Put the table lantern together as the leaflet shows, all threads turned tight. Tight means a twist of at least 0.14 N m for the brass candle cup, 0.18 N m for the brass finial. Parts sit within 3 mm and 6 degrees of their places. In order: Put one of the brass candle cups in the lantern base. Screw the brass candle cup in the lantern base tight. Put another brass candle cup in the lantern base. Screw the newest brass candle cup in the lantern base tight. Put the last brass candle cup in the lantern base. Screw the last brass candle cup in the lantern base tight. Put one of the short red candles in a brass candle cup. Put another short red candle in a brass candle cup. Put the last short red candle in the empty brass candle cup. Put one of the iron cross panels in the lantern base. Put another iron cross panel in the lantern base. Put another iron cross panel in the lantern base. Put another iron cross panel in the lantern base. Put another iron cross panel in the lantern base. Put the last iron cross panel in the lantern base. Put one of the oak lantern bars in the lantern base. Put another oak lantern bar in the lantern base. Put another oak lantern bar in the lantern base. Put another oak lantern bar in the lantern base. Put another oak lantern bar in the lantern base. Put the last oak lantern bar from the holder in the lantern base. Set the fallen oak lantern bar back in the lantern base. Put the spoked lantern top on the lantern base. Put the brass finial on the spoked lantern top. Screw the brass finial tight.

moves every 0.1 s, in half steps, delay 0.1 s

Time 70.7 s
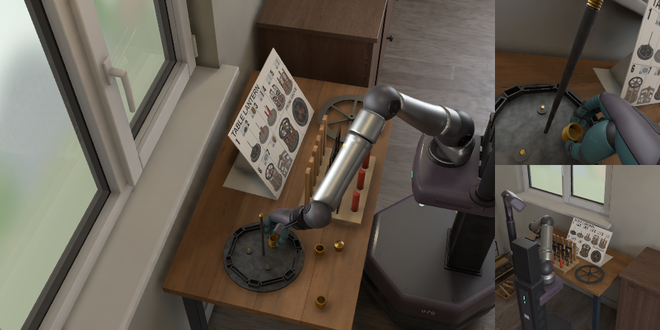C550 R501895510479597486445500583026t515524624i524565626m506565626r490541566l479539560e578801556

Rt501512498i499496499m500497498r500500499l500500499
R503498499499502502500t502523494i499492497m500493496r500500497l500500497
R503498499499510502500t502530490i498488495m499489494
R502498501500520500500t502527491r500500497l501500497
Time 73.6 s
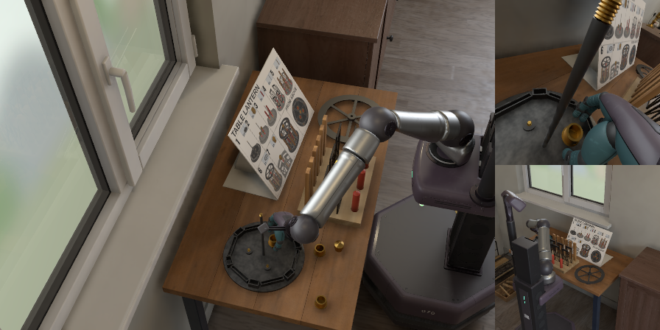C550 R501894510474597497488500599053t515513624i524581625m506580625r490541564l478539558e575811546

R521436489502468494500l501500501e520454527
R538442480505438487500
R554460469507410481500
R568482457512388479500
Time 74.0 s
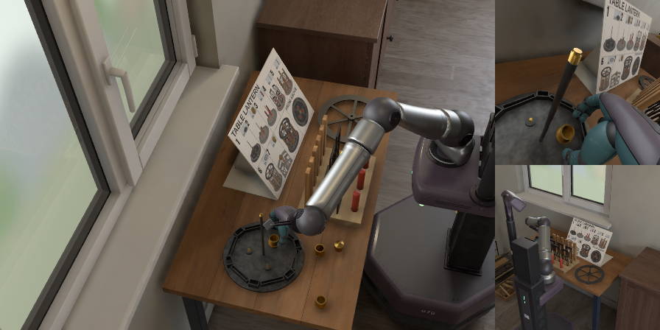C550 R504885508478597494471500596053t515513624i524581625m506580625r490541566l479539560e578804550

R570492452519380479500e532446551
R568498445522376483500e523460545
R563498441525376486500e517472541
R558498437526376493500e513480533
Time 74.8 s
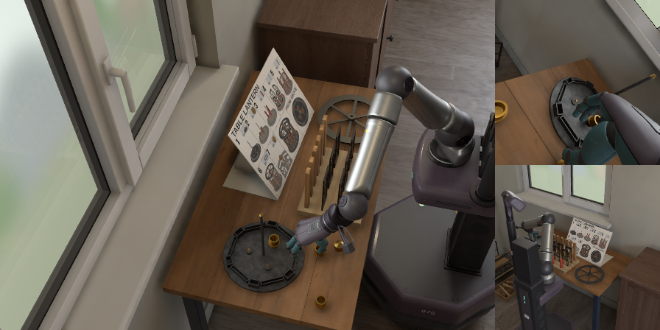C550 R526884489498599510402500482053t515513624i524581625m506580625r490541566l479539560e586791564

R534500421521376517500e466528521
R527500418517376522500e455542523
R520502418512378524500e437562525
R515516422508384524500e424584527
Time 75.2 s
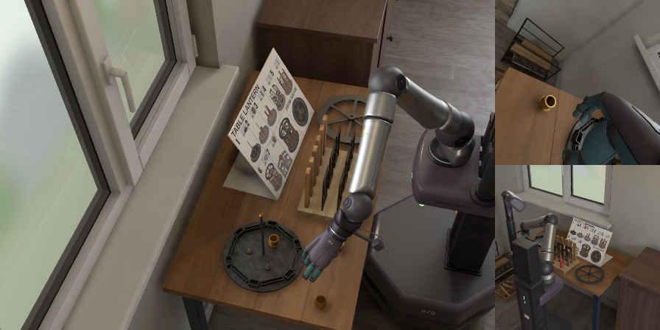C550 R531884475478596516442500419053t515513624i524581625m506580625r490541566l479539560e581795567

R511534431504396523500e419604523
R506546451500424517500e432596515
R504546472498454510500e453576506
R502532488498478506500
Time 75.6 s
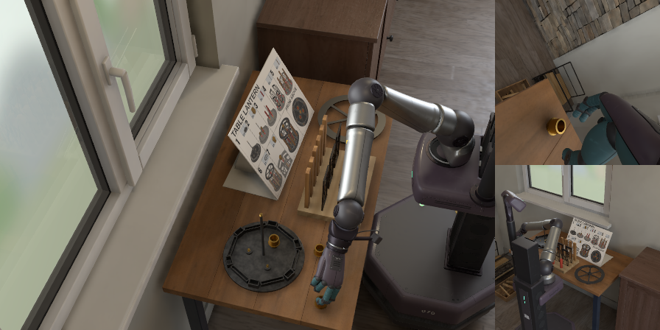C550 R533888461460591500502500400053t515513624i524581625m506580625r490541566l479539560e568810571

hold
hold
hold
R502498501
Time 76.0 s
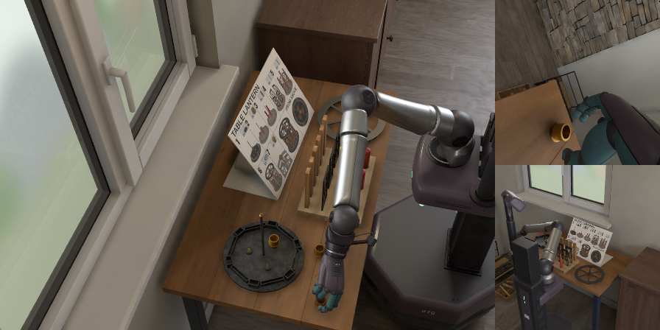C550 R533892460458590495511499401053t515513624i524581625m506580625r490541566l479539560e565815571

R502500501t500505500i500495500m500495500
R504504500
R506510500501500498500t500505500i500495500m500495500
R506520502t500504500i500495500m500495500
R504526501i500495500m500495500
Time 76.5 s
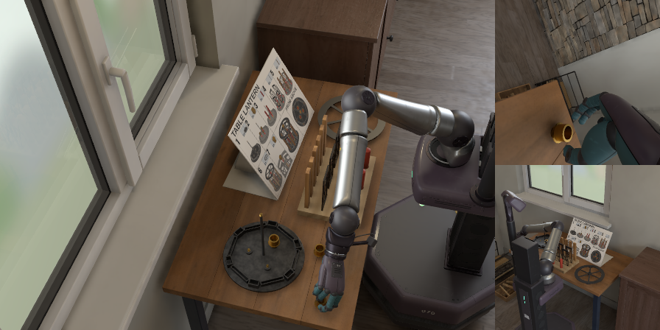C550 R533894459458591495511500401042t515518624i524575626m506575625r490541566l479539560e565815571

R502526501t500503500i500495500m500495500
R502518501t500503500i500494500m500495500
R502510501t500503500i500494500m500495500
Rt500503500i500494500m500495500
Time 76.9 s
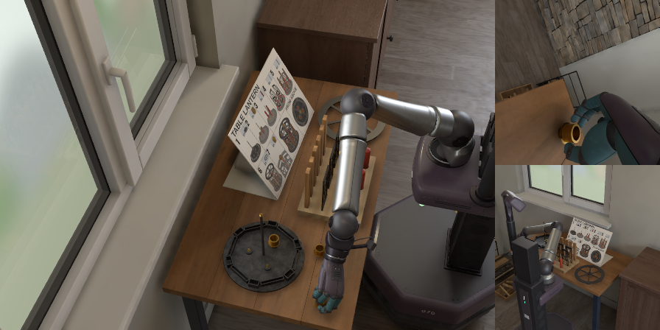C550 R533898459459591495511500401032t515522624i524568626m506568625r490541566l479539560e564817570

Rt500503500i500494500m500495500
Rt500504500i500499499m500495500
Rt500499500m500495500
Rt500503499i499497499m500499499
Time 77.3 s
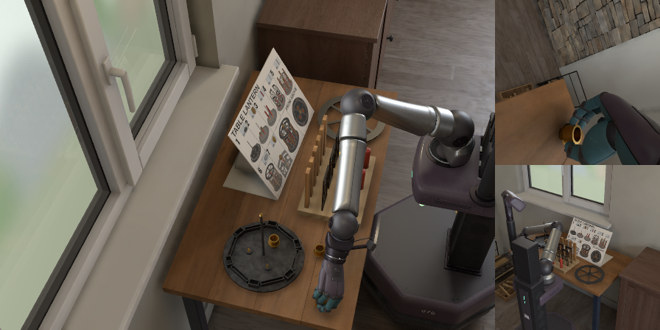C550 R533898459459591495511500401025t515523624i524564625m506563626r490541566l479539560e564817570

Rt500508498i499494499m500497498r500500498l500500498
Rr500500497
R502488501t501510498i499495499r500500497l501500497
R500474504i499495499m500496499r500500497
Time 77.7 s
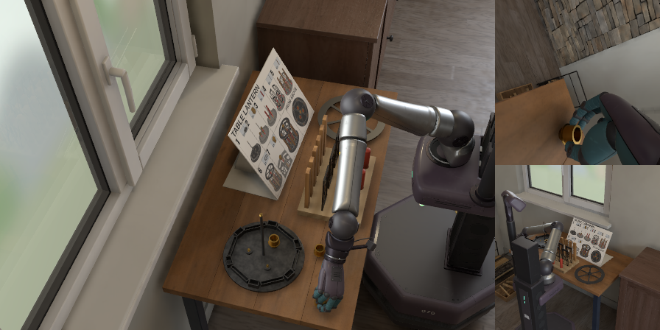C550 R533898459459591495511500401024t515524624i524562625m506563625r490541563l479539558e564817570

R489450513499506502500i499494499r500500497l501501497
R470436527502510501500t500510498m500496498r500500497
R440442550500518500500t500511498m500495498r500500497l500500498e505484538
R410462575500524500500t501512498i499493498r500501497l500500498e499496549
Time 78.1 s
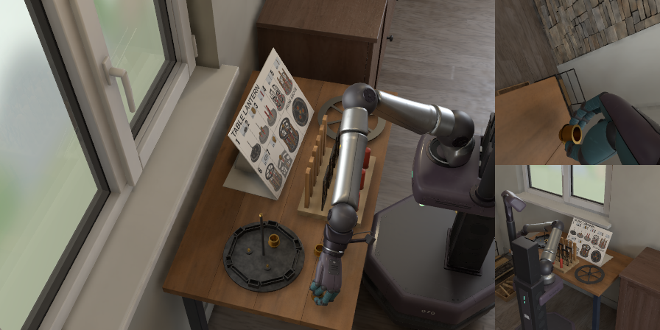C550 R530890462458591497508500400023t515524624i524562626m506563625r490540560l479540555e566814572

R390482593500528500500t501514497i499492497m500494497l500500498e495504552
R383492599500530500500r500501498l500501498e494510549
R384498597500530500500m499494498e494514543
R391502591499528502500r500501499l500501499e494516534
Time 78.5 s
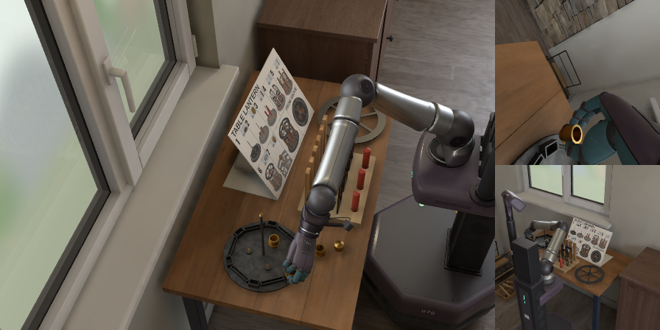C550 R511887478459591504491500400023t515524624i524562625m507562625r490541557l478540552e565814581

R417512571501522503500e492516521
R445522548502516501500e495512509
R474520524500510500500r499501499l500501499e496506499
Re497504497
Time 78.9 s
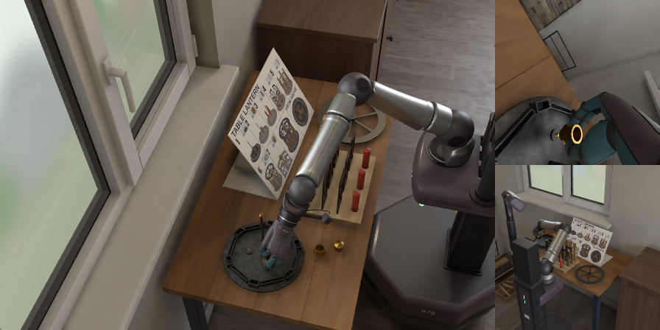C550 R497890490459591510478500402022t515525624i524561625m506562625r490542556l478541551e564817586

hold
hold
hold
R507502498
R508506495501500503500
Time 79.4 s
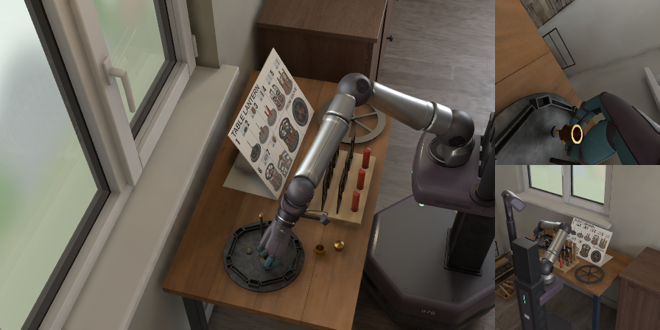C550 R496891490459591510477500403022t515525624i524561625m506562625r490543556l478542551e564817586

R508508495
R506506496
R504504501500506500500
R504502501500514500500
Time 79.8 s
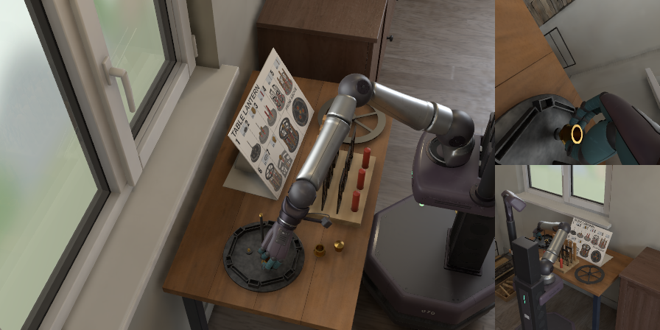C550 R497893489459590510476500403022t515525624i524561625m506562625r490543556l478542551e564816584

R504500500500518500500
R503500497500520500500
R501500496500520500500
R498498495500520500500
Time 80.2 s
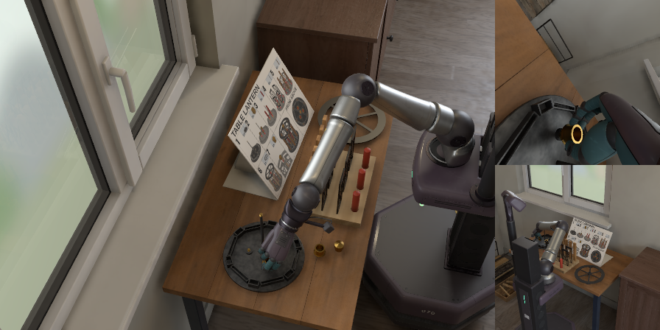C550 R497893489460591514466500406022t515525624i524561625m506563625r490543556l478542551e566813580

R497498497500520500500
R497498501500522500500
R499500502500526500500
R501502498500536500500e513488454
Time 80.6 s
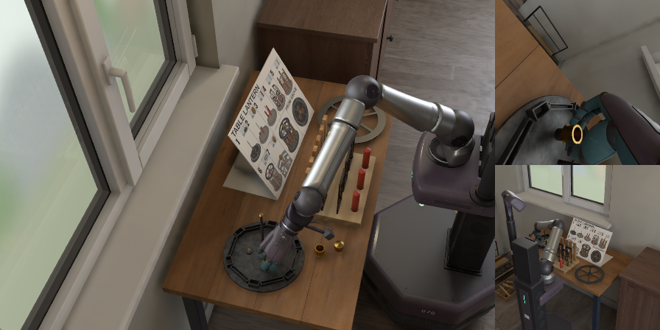C550 R496893489463591519454500411022t515525624i524561625m505563625r490543556l478542551e568810575

R499504497499554502500
R498504495499572502500
R496502494499590502500e513518398
R493500495502602501500
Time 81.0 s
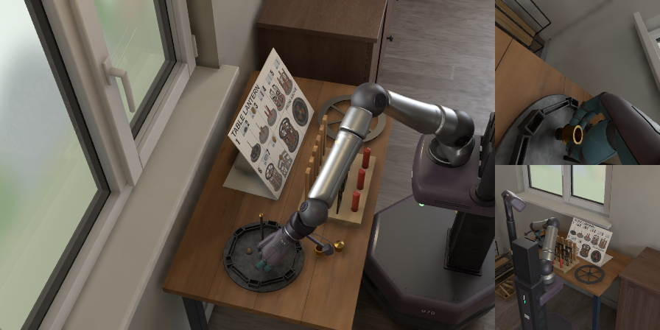C550 R496894489471591530427500431022t513524624i524561625m505563625r490543556l478542551e571807565

R493500495502596501500
R494496498502582501500
R498494499500554500500
R501490498500532500500t504514497i499495499
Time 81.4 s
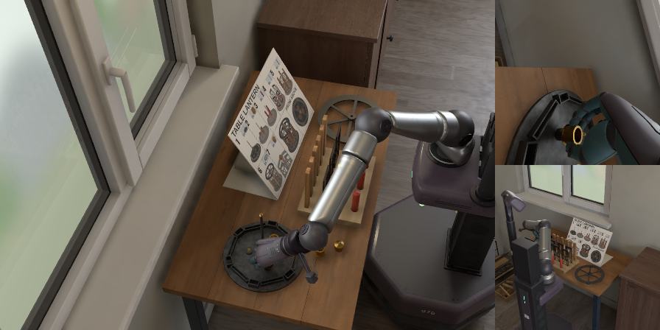C550 R495894489491591541402500479022t513524624i524560624m505562625r490543556l478542551e572814547

hold
hold
hold
Rt502510498i499495499m500495498
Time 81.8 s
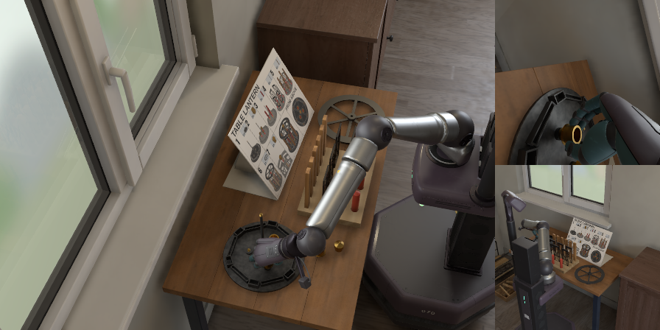C550 R495893489495591542401500489023t515524624i524561625m505563626r490543556l478542551e572817543

Rt500503499i500498499m500498499
Rt500499500i500501500m500501500
Rt500497500i500503500m500503500
Rt500495500i500505500m500505500
Rt500487500i500517500m500515499r500498504l501498503
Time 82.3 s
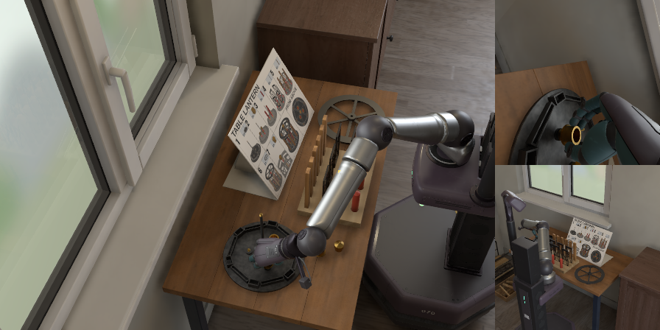C550 R495893489495591542401500488028t515522624i524563625m505566626r490543556l478542551e573817543

R503500503t500492500r500499504l500499503
Rt500497500m501509499r500498507l501498506
Rm501502500l500499504
Rr500500504l500500503
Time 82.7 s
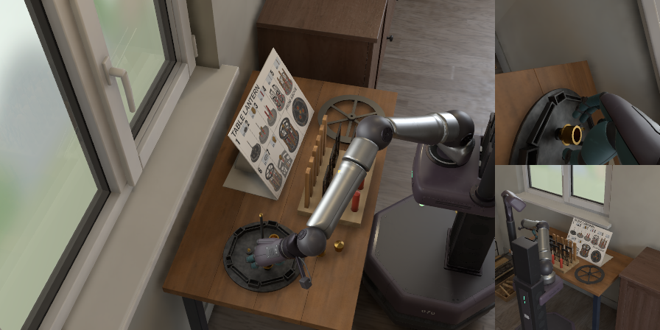C550 R495893489495591542401500488051t515514624i524579625m506580625r490541562l478540556e573817543

Rr500500502l500500502
R502500505500490500500r500500502
R505504508500474500500
R507502509500444500500r500500501l501500501e495458564
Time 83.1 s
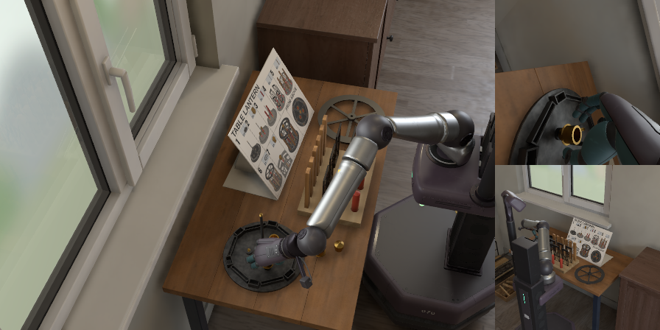C550 R495893489494591542401500485050t515514624i524579625m506580625r490540565l478540558e573817544

R511500506500416500500e493450591
R511498506500398500500e491454608
R512498507500396500500e488470611
R509498505497416501500l500499501
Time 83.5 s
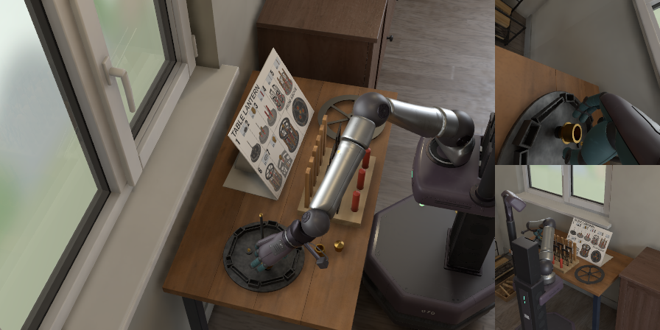C550 R495894490475590535420501440050t515514624i524579625m506580625r490540566l479540559e572809557

R506496502497442501500
R497496492498468499500
R491494484
R491496473
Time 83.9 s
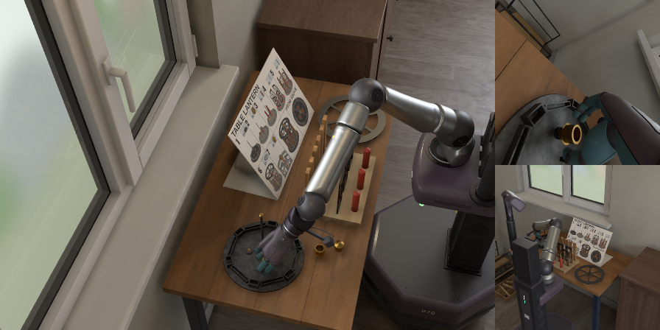C550 R495893489465590524444500417050t515514624i524579625m506580625r490540566l478539560e570808570

R495496468
R506496466
R513498464t501505500
R503498458t502509500
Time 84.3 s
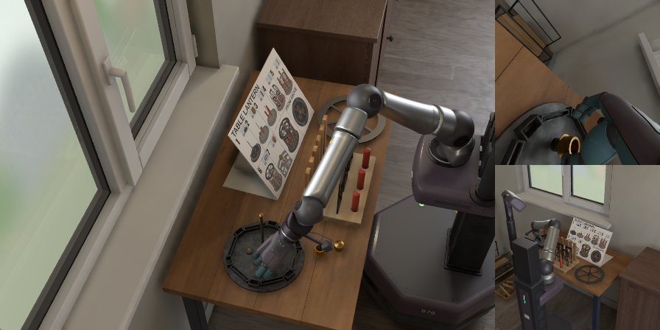C550 R495893484465591524445501417058t514506624i524579625m506580625r490540566l478539560e568810567

R483498455t502512500
R458498471t500513500
R441498497t498512499
R453498529t499502500e483528517
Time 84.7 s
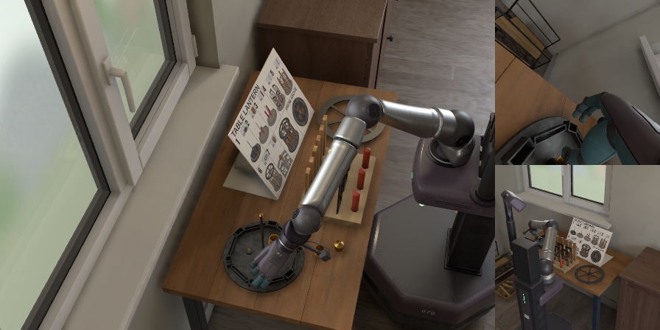C550 R491893477465591524445500417048t516517624i524579625m506580625r490540566l478539560e567815561

R477496549t499497500e491502535
R504496553t499495500e500482540
R518498543e507474533
R529502524t501491501e510476519
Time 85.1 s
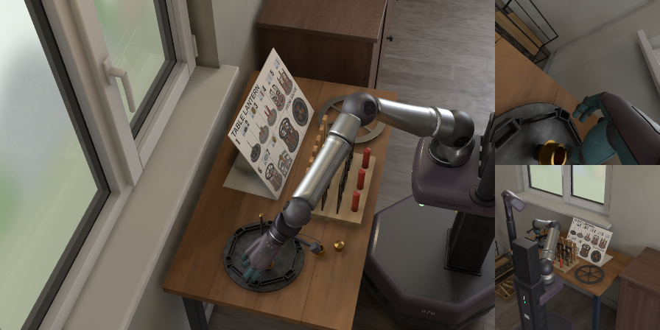C550 R486893484465591523445500417043t513521624i524579625m506580625r490540566l478539560e565816566

R536502507t503490501e511480504
R534502494t504491501e510486495
R529500485t507494501e506492489
R525500484t508499501
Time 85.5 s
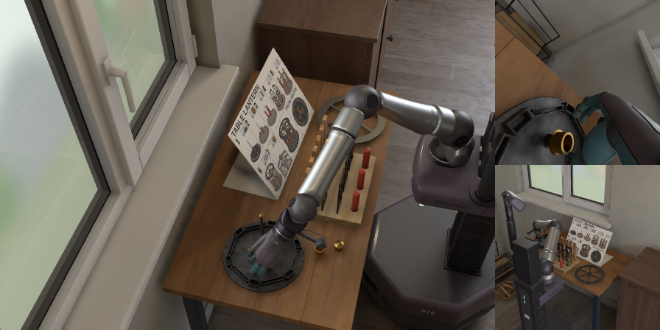C550 R491893487465591524445500417055t510509624i524579625m506580625r490540566l478539560e567812568

R523500483t509503500
R526498478t508507500
R524498471t507510500
R509498460t504512500
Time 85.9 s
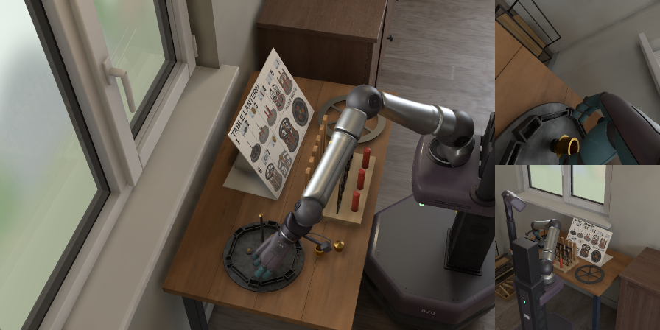C550 R494893484465591524445500417060t517505624i524579625m506580625r490540566l478539560e568811567

R484498458t501511500
R457498473t497504500
R446498496t496499500
R455498528t496498500
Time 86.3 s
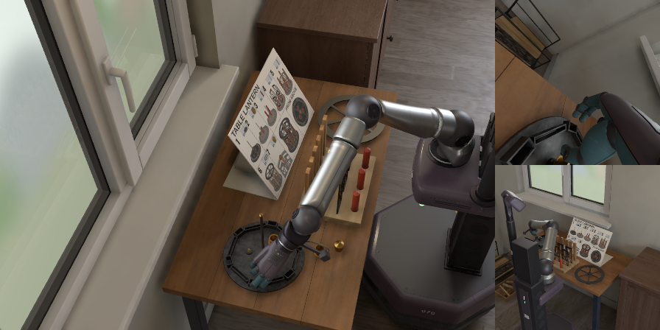C550 R491893477465591524445500417048t518517625i524579625m506580625r490540566l478539560e567815561

R479498550
R502498552e500484540
R517498545t498494500e505478536
R531500527t500489501e509478523
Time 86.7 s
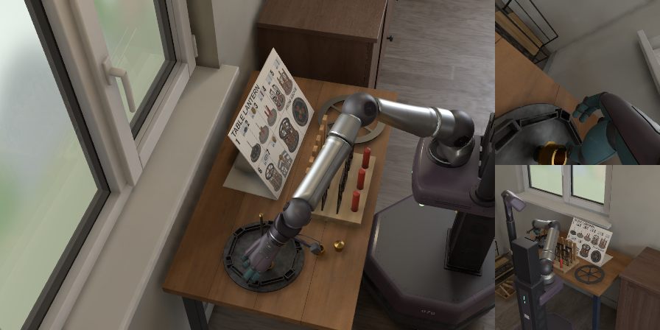C550 R486893484465591523445500417042t514523624i524579625m506580625r490540566l478539560e565816565

R536502507t502488501e511480506
R534502494t504490501e508486495
R529500485t506494500e506492489
R525500484t508499500
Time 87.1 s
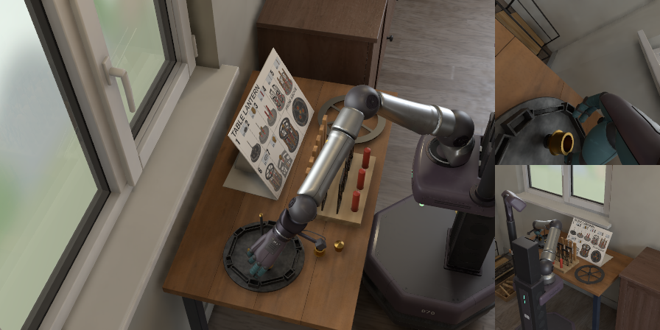C550 R491893487465591524445500417056t510509624i524579625m506580625r490540566l478539560e567812568

R525500484t508503500
R527498480t508507500
R524496471t507510500
R509498460t505512500
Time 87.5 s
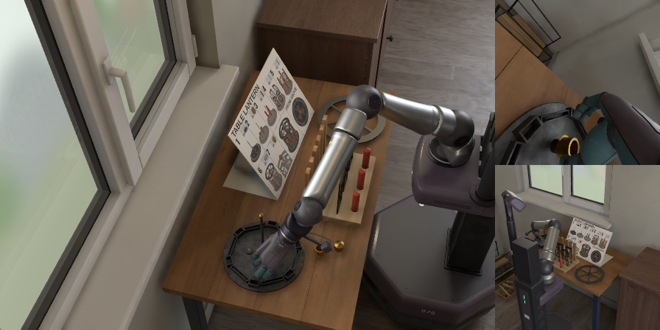C550 R494894484465591524445500417060t517505624i524579625m506580625r490540566l478539560e568811567

R484498458t501511500
R459498474t498505500
R446498496t496500500
R455498528t496498500
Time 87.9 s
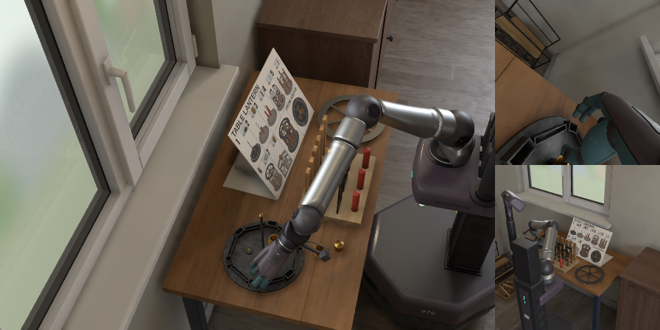C550 R491893477465591524445500417048t519517624i524579625m506580625r490540566l478539560e567815561

R477498549
R502498552e500484540
R517498545t498494501e505478536
R531500527t500490501e509478523
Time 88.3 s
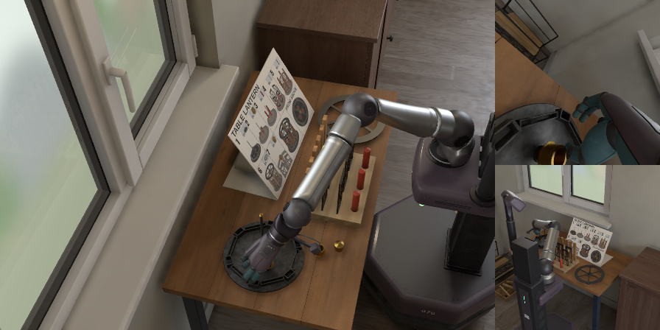C550 R486893484465591523445500417043t514522623i524579625m506580625r490540566l478539560e565816565

R538500508t502489501e510478508
R537502497t504491501
R534500494t506494501
Rt508499500
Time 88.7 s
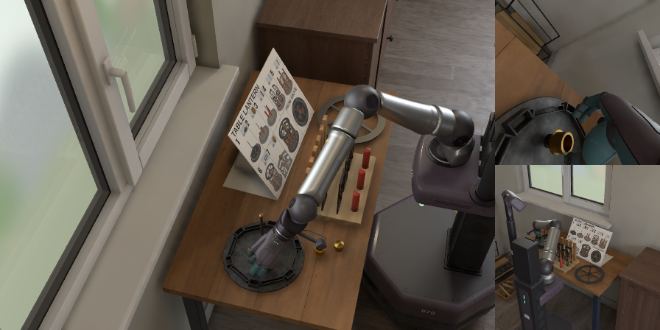C550 R491893487465591524445500417055t510509624i524579625m506580625r490540566l478539560e567812568

Rt508502500
Rt505505500
Rt503507500
R504498500t502508500
Rt502510500
Rt502511500
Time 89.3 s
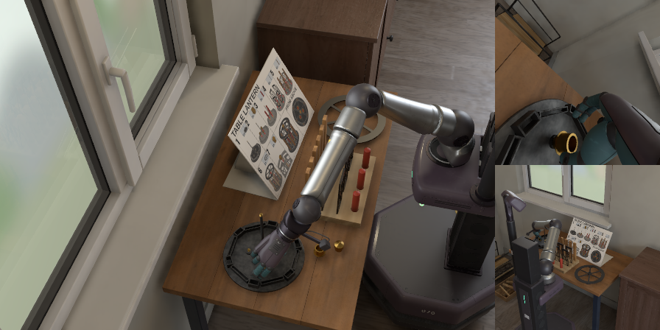C550 R493894486465591524445500417057t516508625i524579625m506580625r490540566l478539560e568811568

R503498497t502511500
R506498489t501512499
R511498483t501513499
R516498474t501514499
R519496467t502516499
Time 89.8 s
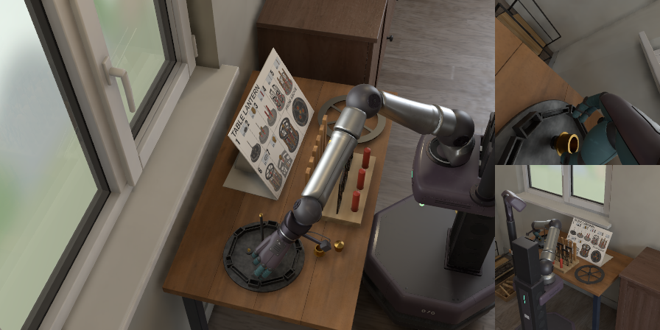C550 R494894485465591524445501417057t515507624i524579625m506580625r490540566l478539560e568811567

R506496457t502518499
R483498455t500517498
R455498472
R444500496t498495501
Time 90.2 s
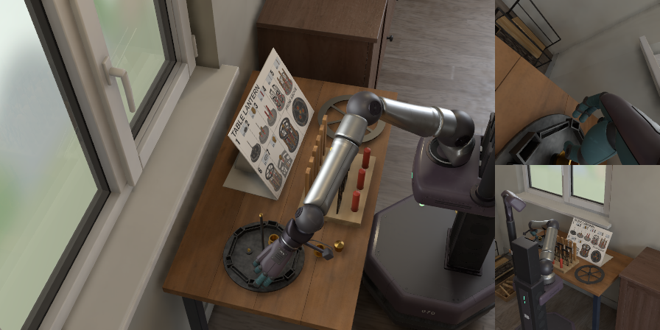C550 R493894478465591524445500417040t517524623i524579625m506580625r490540566l478539560e568813562

R454496530t498490502
R479496550t498490501e493500536
R504496553e500484540
R518500543
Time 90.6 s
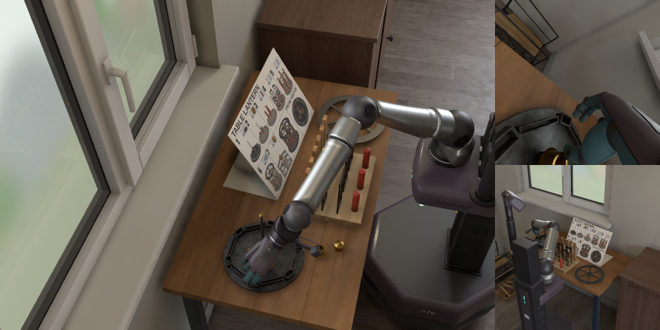C550 R486893482465591523445500417044t515521624i524579625m506580625r490540566l478539560e565817563

R529502524t501491501
R536502507t503490501
R534502494t505491501
R529500485t507494500
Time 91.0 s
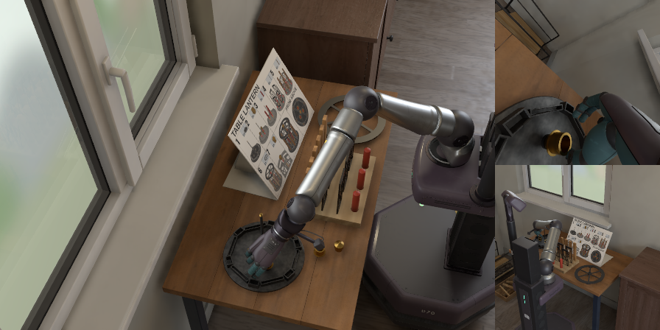C550 R490894487465591524445500417051t509513624i524579625m506580625r490540566l478539560e566813568

R525500484t509498500
R525500484t509503500
R527498480t508507501
R524498471t506510501
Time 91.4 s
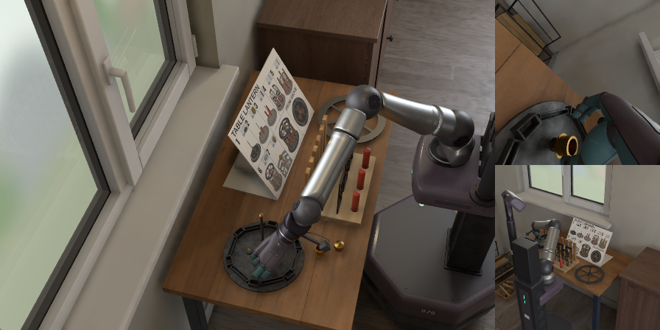C550 R493894485465591524445500417061t515504624i524579625m506580625r490540566l478539560e568811567

R507498460t504512500
R484498458t500510500
R457498473t497504500
R446498496t495499500e478548491
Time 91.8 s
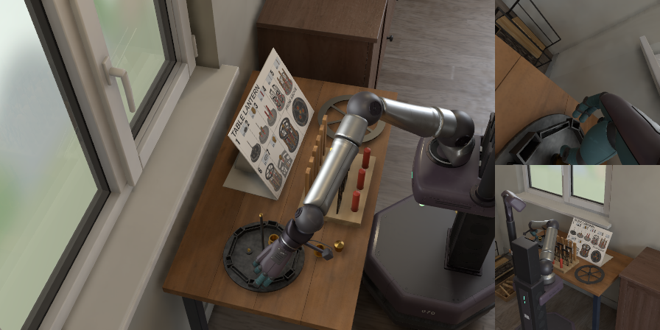C550 R493894478465591523445500417048t520516624i524579625m506580625r490540566l478539560e568813562

R455498528e483526517
R477498549e493500536
R502496552e502480539
R519500546t499495500e507474533
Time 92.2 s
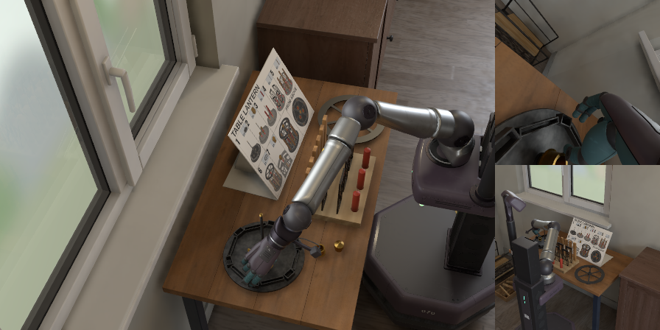C550 R486894482465591523445500417044t515521624i524579625m506580625r490540566l478539560e565818563

R531502527t500491501e509476521
R535502509t503490501
R534502494t505490501
R529500485t507494500
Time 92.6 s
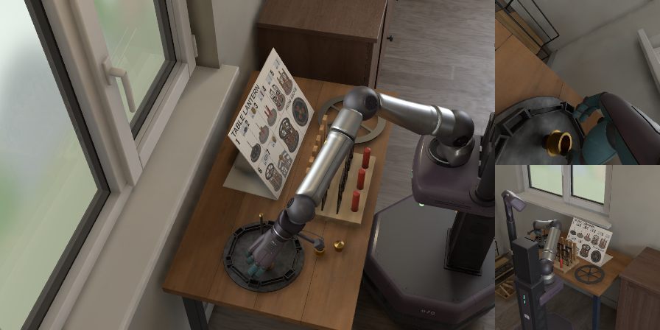C550 R489894487465591524445500417051t509513624i524579625m506580625r490540566l478539560e566813568

R525500484t509498500
R525498484t509503500
R527498478t508507500
R524498471t507511500
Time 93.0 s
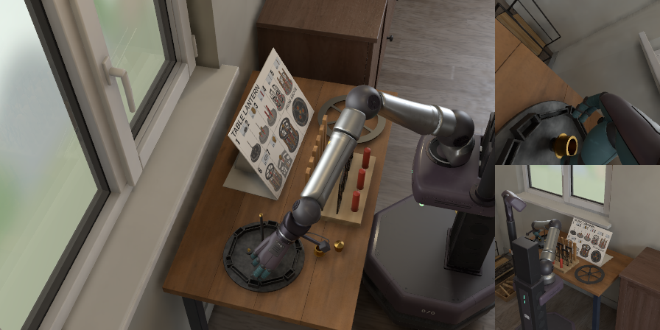C550 R493894485465591524445500417061t515504624i524579625m506580625r490540566l478539560e567812567

R509498460t504512500
R484498458t501510500
R459498474t497503500
R446498496t495500500
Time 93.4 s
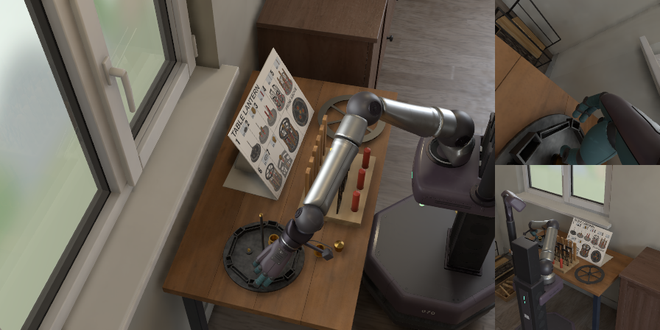C550 R493894478465591523445500417049t520516624i524579625m506580625r490540566l478539560e568813562

R454498530t496498500
R477496549e491502535
R502498552e500484540
R520500544t499495501e505478536
